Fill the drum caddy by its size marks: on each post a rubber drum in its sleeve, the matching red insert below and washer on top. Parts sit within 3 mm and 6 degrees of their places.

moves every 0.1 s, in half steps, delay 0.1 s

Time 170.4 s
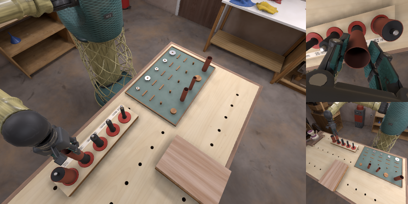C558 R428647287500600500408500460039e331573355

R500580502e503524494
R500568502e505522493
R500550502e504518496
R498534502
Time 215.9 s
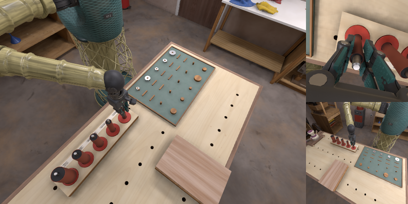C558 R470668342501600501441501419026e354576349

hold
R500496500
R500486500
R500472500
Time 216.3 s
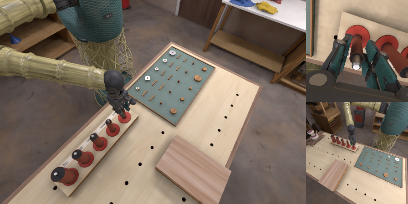C558 R469667342501600501441501419030e354576349

R500446502e490484505
R503426506e493476507
R515432525e505472506
R529452549500500502538e526472503
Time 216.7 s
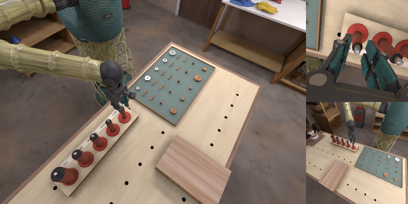C558 R470654342501600501441501419030e352572350

R542482572e544478499
R547510585e552490494
R550522589500500500500e562494493
R552524589e566494495
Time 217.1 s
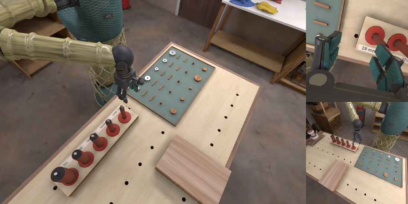C558 R479652359500600500441501419068e360567350

R552524591e574494498
R554522591e576494500
R554520591e581496501
R552522591e585498505
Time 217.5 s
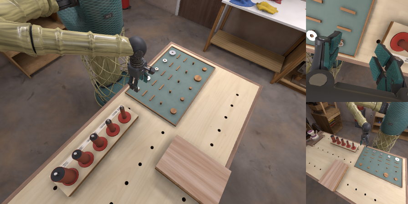C558 R491658379500600500441500419068e377566349

R550524591e583500507
R552522591e588502511
R552520589e588500515
R552522591500500500500e592504518
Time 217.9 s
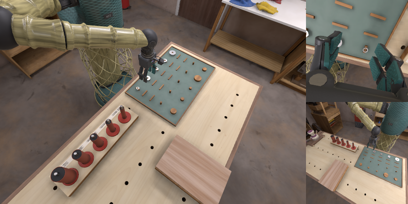C558 R502663399500600500441500419068e397565351

R550522589e593508522
R552522591e593508526
R552522589e592508530
R550524591e592510534
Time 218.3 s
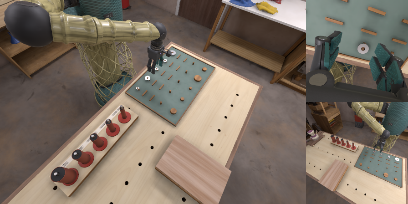C558 R514668419500600500441500420068e418566356

R550522589e591512539
R552522589e589514543
R552522589500500498500e590514549
R552522591e588518551
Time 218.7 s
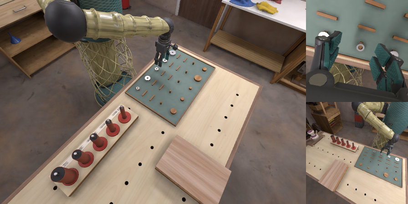C558 R525673439500600500441500420068e439568365

R552520589e582520552
R550522591e583522558
R550524589e579520562
R550522587e575522564
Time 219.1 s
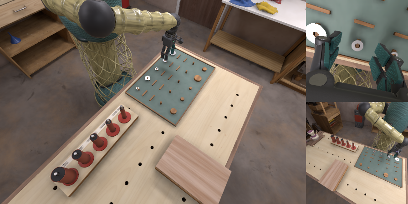C558 R537678459500600500441500420068e458573377

R547520581e567524561
R542518572e556524554
R530512551e538516540
R517506530e523508526
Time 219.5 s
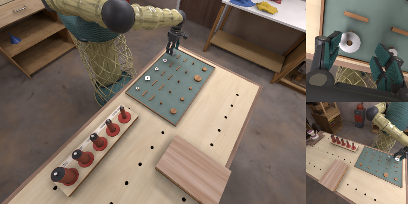C558 R546683476500600500441500420068e473578391

R507502513e509502511
R500500502500500500500e502502502
Re500504498
R500500500
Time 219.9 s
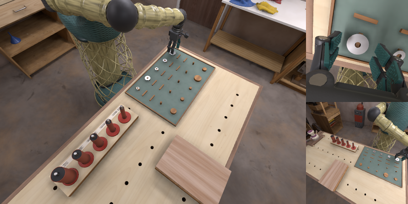C558 R548683479500600499441499420068e476579395

R500504502
R498514500
R498524498
R498526498
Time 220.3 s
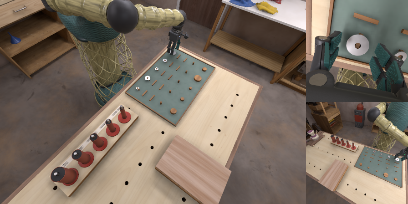C558 R548685479500600499441500419068e477580395

R498524498
hold
R500504500
hold
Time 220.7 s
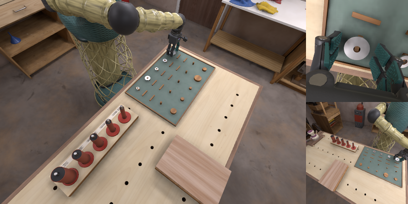C558 R547689479500600500441500420068e477582395

R500500500500500498460
R500500502500500498460
R500500502500500500460
R500498500500500500460
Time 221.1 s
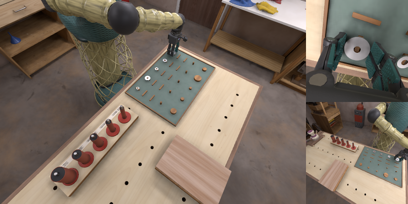C558 R547689479501600500441500420047e477582395

R500498500500500500490
R500500500500500500490
R500496500500500500490e498504496
R500490500e498504496
R500480500
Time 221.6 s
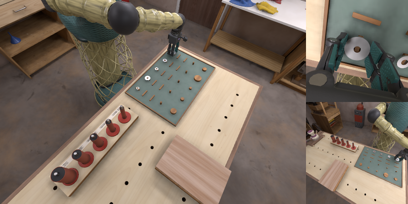C558 R548689479501600500441500420046e477582395

R500470500
R500468502
R498476502
R500486500
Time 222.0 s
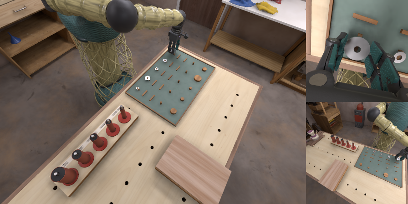C558 R548684479501600500441500420046e476579394

hold
hold
hold
hold
hold
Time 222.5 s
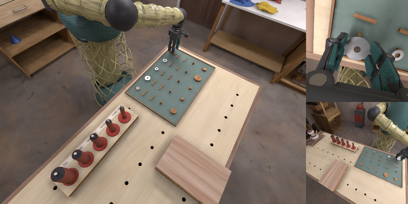C558 R548682479501600500441500420046e476577394

R500502498
hold
hold
hold
R496486496
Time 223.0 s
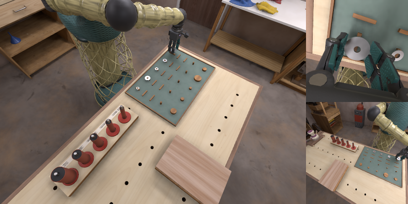C558 R548682478501600500441500420046e476578394

R491476487500502500500e484490484
R476472462500506500500e466486465
R461476438500508502500e448480449
R452476423502508502500e435474441
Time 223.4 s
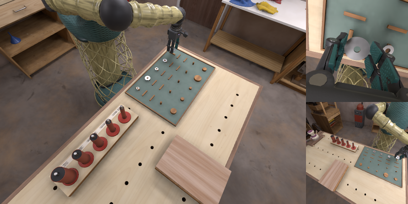C558 R544677473501600499438500421046e472575390

R446478413500508500500e425478434
R442480412500508500500e419482434
R442480410500508502500e417476442
R444480409500510502500e416478447
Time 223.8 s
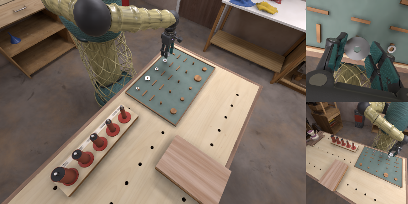C558 R532673454501600500433501425046e455570376

R444480411498510502500e412484447
R442480412498508502500e410484451
R442478410500508502500e407484456
R444478409500510500500e403486460
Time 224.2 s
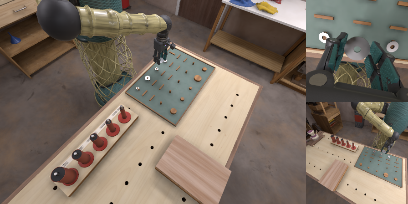C558 R519668433501600500428500430046e435566364

R444480411498510500500e404490464
R444480411498508502500e404490468
R444480411500508502500e402490472
R444480411500508502500e403494476
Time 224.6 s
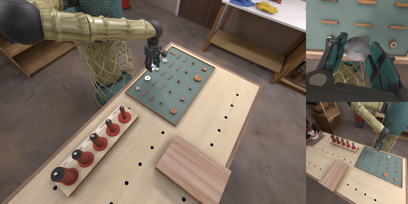C558 R507664413501600500424501435046e413564355

R444480411498508502500e403498480
R446480411498510500500e406498486
R444478411500510500500e404498490
R442478412500508502500e407500494
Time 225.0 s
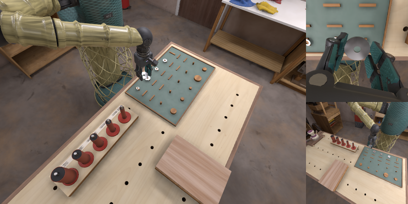C558 R494659393501600500419501441046e391563351

R444480411498508502500e413502497
R446480411498508500500e413504499
R446480411498510500500e420504503
R444480411500510502500e422508504
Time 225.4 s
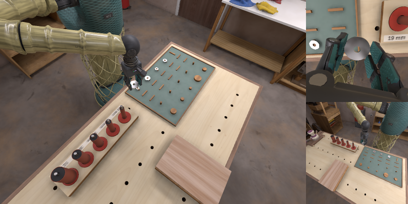C558 R481655373501600500416501446046e370564350

R444478411500508502500e424510506
R446478411498508500500e433506509
R446480411498508500500e439506511
R444480411498510502500e441510510
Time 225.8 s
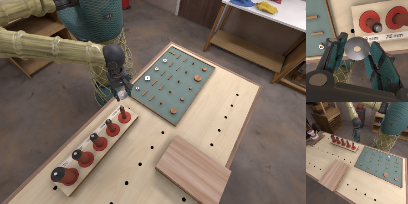C558 R469650353501600500412501452047e353566351

R444480413498510502500e447512510
R446480413498508500500e451508511
R446478411498508500500e457508511
R444478411500510500500e461508510
